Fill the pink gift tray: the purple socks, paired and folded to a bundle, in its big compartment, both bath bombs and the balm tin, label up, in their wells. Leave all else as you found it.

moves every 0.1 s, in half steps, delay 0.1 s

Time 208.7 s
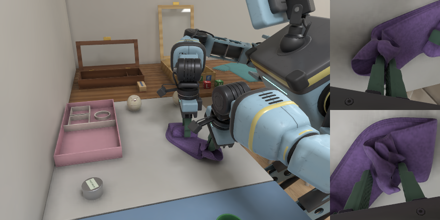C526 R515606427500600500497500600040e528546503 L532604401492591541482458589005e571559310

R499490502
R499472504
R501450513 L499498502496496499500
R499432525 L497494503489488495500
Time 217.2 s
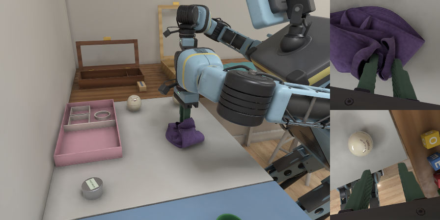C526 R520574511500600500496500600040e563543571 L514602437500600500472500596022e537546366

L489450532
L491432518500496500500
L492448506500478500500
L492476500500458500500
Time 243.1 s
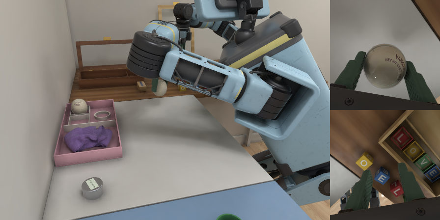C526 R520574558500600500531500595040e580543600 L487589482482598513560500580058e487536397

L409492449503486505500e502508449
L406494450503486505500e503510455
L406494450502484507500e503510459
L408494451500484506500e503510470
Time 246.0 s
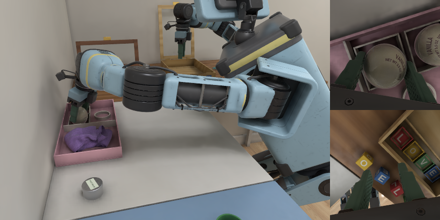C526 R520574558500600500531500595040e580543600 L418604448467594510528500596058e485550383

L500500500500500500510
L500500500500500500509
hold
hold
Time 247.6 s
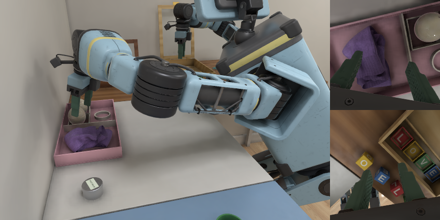C526 R520574558500600500531500595040e580543600 L433584418477597506519499598067e497543359

L536502404498492487500
L538502405498492487500
L538500405498492487500
L538500405497490489500
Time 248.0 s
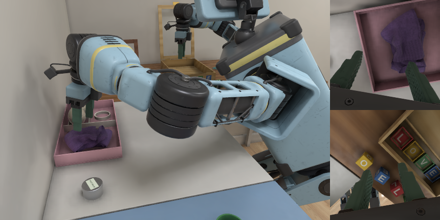C526 R520574558500600500531500595040e580543600 L441585397486599503513499599067e505546346

L538500405497490489500
L538500405498492487500
L535500406499492487500e545510461
L534502410499492489500
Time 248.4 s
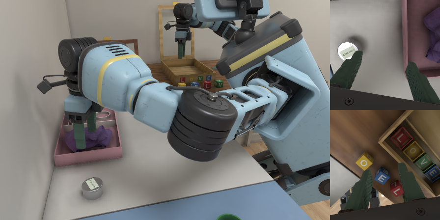C526 R520574558500600500531500595040e580543600 L450585376495600501506499600067e515549336

L530500423496494491500
L522500444498494493500
L513500468499496496500
hold
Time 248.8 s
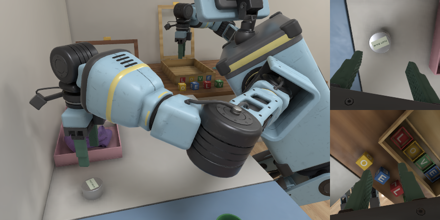C526 R520574558500600500531500595040e580543600 L455585363500600500502500600067e521552331

L501500498
hold
hold
L499522498500500500507
L497544495
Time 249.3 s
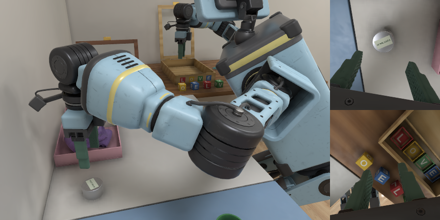C526 R520574558500600500531500595040e580543600 L455585363500600500502500600067e521552331

L495558495
L497560497
L499556498
L499550498
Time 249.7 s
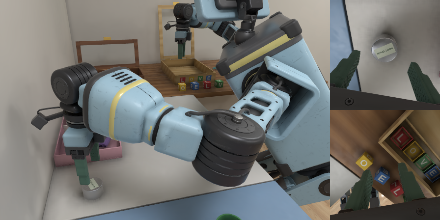C526 R520574558500600500531500595040e580543600 L454598362500600500502500600074e523556330

L498544499
L498538501
L498522499
L500506500
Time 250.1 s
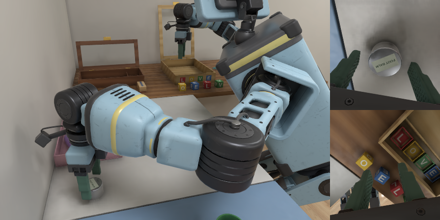C526 R520574558500600500531500595040e580543600 L454607362500600500502500600074e523558329

hold
hold
L500500500500500500470
hold
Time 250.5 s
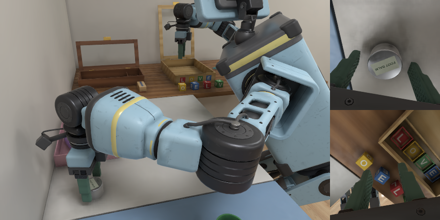C526 R520574558500600500531500595040e580543600 L454607362500600500502500600074e523558329

hold
hold
L500496500
L500478500
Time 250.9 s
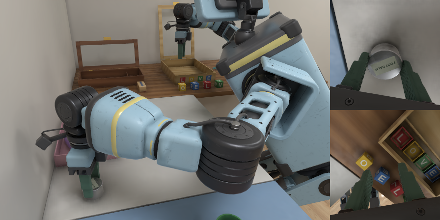C526 R520574558500600500531500595040e580543600 L454607362500600500502500600049e523558329

L499454502e498482506
L497428510
L496414522498502499500
L491432552498504499500
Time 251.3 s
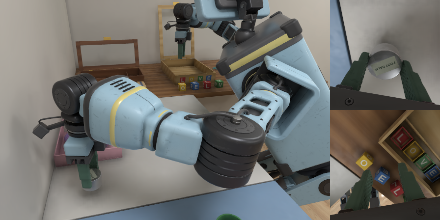C526 R520574558500600500531500595040e580543600 L453598363500600500502500600049e522555330

L486458583500508500500
L486480600500510500500
L484494606500510500500e451478546
L484500608500510500500e447476555
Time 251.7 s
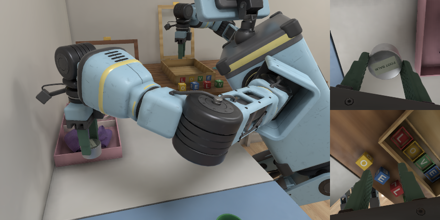C526 R520574558500600500531500595040e580543600 L451587379500600499507501600049e513549337

L484500608502508501500e447478560
L484502608502508501500e451480563
L484502608500510500500
L484500608500510500500
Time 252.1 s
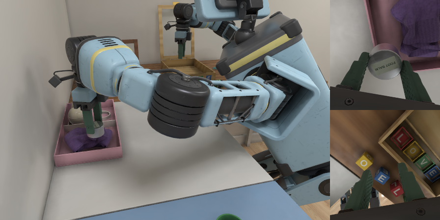C526 R520574558500600500531500595040e580543600 L447587402500600500514500599049e502544350

L484500608502510501500
L484500608502508501500
L484500608500508500500e466486588
L484502608500510500500
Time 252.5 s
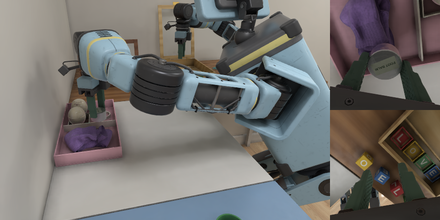C526 R520574558500600500531500595040e580543600 L444587426500600500521500598049e492542368

L484504606500510500500
L485510604502506501500
L485512598501504502500
L489514576
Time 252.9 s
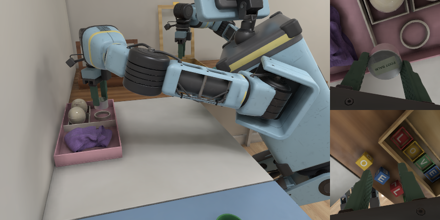C526 R520574558500600500531500595040e580543600 L440589453501600500527500596049e486542394

L491512552
L495506524
L498502506
hold
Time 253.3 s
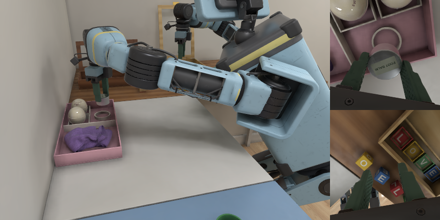C526 R520574558500600500531500595040e580543600 L438591462500600500528500596049e485543402

hold
L495516503
L489532503
L489544503
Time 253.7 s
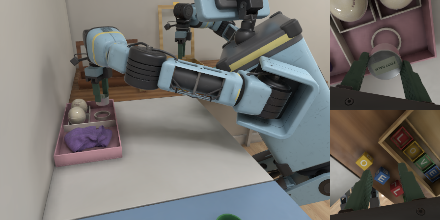C526 R520574558500600500531500595040e580543600 L438593462500600500528500596049e485545402

L493546502
L496540501
L498532499
L500526500
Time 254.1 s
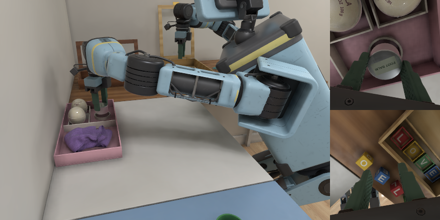C526 R520574558500600500531500595040e580543600 L436602463500600500528500596049e484549403

L500522500
L500512500
hold
hold
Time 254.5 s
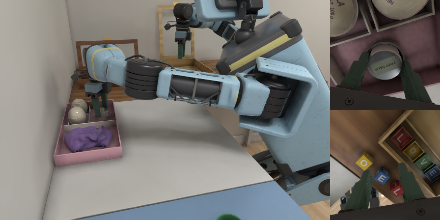C526 R520574558500600500531500595040e580543600 L436606463500600500528500596049e484551402

L500500500500500500510
L500500500500500500508
hold
hold
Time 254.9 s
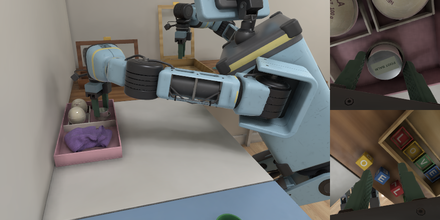C526 R520574558500600500531500595040e580543600 L436606463500600500528500596057e484551402

L500488500e502488501
L500466500e503478503
L502442501e503470503
L502422499e506462508
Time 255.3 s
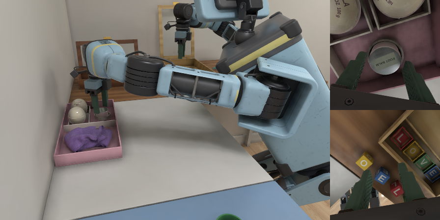C526 R520574558500600500531500595040e580543600 L436601463500600500528500596057e484549403

L520420495e507456496
L548426493e511456468
L574436490
L589450488
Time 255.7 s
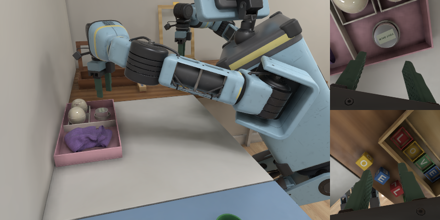C526 R520574558500600500531500595040e580542600 L446583461499600500528500596057e487538397

L582464488
L563474491
L539486495
hold
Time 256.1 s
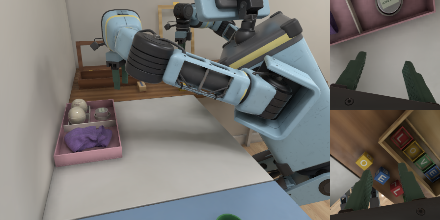C526 R520574558500600500531500595040e580542600 L460577459499600500528500596057e489534389

L502500501
hold
hold
hold
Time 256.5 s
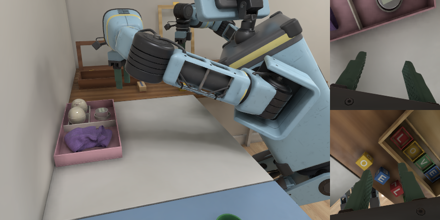C526 R520574558500600500531500595040e580542600 L460577459500600500528500596057e489534389

hold
hold
hold
hold
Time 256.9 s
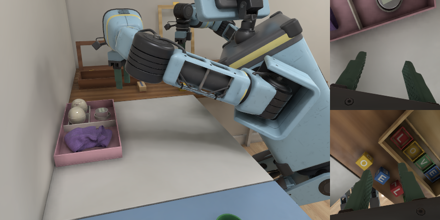C526 R520574558500600500531500595040e580542600 L460577459500600500528500596057e489534389

hold
hold
hold
hold
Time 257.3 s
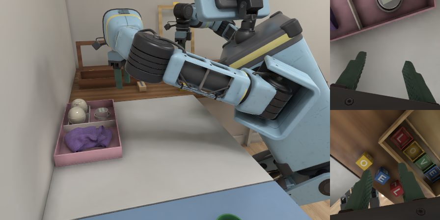C526 R520574558500600500531500595040e580542600 L460577459500600500528500596057e489534389

done
